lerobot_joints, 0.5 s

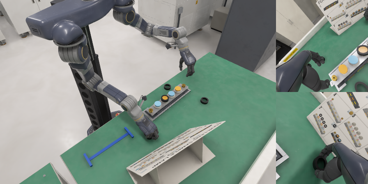R joints 72 -19 -61 101 -12 -55 -9, 437 -177 19, 0 0 -100, 100 -9 0, 41, tips 15 20 124, 23 75 125, 6 76 125, -10 40 59, -21 39 53. L joints 72 51 -81 104 57 -69 -8, 480 243 172, -1 0 -100, -86 50 1, 51, tips 15 -14 124, 24 -80 125, 6 -80 125, -10 -40 66, -21 -39 60. Torso joints 659. Base. Camera 653 -660 906, -35 60 -72, 88 47 -3
{"right_j1.pos": 71.6, "right_j2.pos": -19.2, "right_j3.pos": -61.3, "right_j4.pos": 101.0, "right_j5.pos": -11.6, "right_j6.pos": -54.7, "right_j7.pos": -8.6, "right_grip.pos": 42, "right_thumb_x.pos": 15.1, "right_thumb_y.pos": 19.6, "right_thumb_z.pos": 124.3, "right_index_x.pos": 23.4, "right_index_y.pos": 74.9, "right_index_z.pos": 125.4, "right_middle_x.pos": 6.4, "right_middle_y.pos": 75.8, "right_middle_z.pos": 125.2, "right_ring_x.pos": -9.5, "right_ring_y.pos": 40.2, "right_ring_z.pos": 58.6, "right_little_x.pos": -21.0, "right_little_y.pos": 39.2, "right_little_z.pos": 53.2, "left_j1.pos": 72.3, "left_j2.pos": 50.8, "left_j3.pos": -80.6, "left_j4.pos": 103.7, "left_j5.pos": 57.3, "left_j6.pos": -69.4, "left_j7.pos": -7.8, "left_grip.pos": 53, "left_thumb_x.pos": 15.1, "left_thumb_y.pos": -14.1, "left_thumb_z.pos": 124.4, "left_index_x.pos": 24.1, "left_index_y.pos": -79.8, "left_index_z.pos": 125.4, "left_middle_x.pos": 6.4, "left_middle_y.pos": -79.5, "left_middle_z.pos": 125.0, "left_ring_x.pos": -10.2, "left_ring_y.pos": -40.1, "left_ring_z.pos": 65.8, "left_little_x.pos": -21.2, "left_little_y.pos": -38.7, "left_little_z.pos": 59.9, "t1.pos": 659.0, "forward.pos": 0.0, "left.pos": 0.0, "turn_left.pos": 0.0}

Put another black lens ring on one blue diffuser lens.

{"right_j1.pos": 72.8, "right_j2.pos": -11.3, "right_j3.pos": -69.4, "right_j4.pos": 109.0, "right_j5.pos": -3.1, "right_j6.pos": -68.6, "right_j7.pos": -12.5, "right_grip.pos": 27, "right_thumb_x.pos": 18.0, "right_thumb_y.pos": 53.3, "right_thumb_z.pos": 113.4, "right_index_x.pos": 21.5, "right_index_y.pos": 57.1, "right_index_z.pos": 121.6, "right_middle_x.pos": 6.0, "right_middle_y.pos": 58.0, "right_middle_z.pos": 119.7, "right_ring_x.pos": -10.5, "right_ring_y.pos": 41.7, "right_ring_z.pos": 56.6, "right_little_x.pos": -21.0, "right_little_y.pos": 40.5, "right_little_z.pos": 51.5, "left_j1.pos": 72.3, "left_j2.pos": 50.8, "left_j3.pos": -80.6, "left_j4.pos": 103.6, "left_j5.pos": 57.4, "left_j6.pos": -69.4, "left_j7.pos": -7.9, "left_grip.pos": 53, "left_thumb_x.pos": 15.2, "left_thumb_y.pos": -14.7, "left_thumb_z.pos": 124.4, "left_index_x.pos": 24.1, "left_index_y.pos": -79.9, "left_index_z.pos": 125.4, "left_middle_x.pos": 6.4, "left_middle_y.pos": -79.6, "left_middle_z.pos": 125.0, "left_ring_x.pos": -10.2, "left_ring_y.pos": -40.0, "left_ring_z.pos": 65.7, "left_little_x.pos": -20.9, "left_little_y.pos": -38.6, "left_little_z.pos": 60.0, "t1.pos": 659.1, "forward.pos": 0.0, "left.pos": 0.0, "turn_left.pos": 0.0}
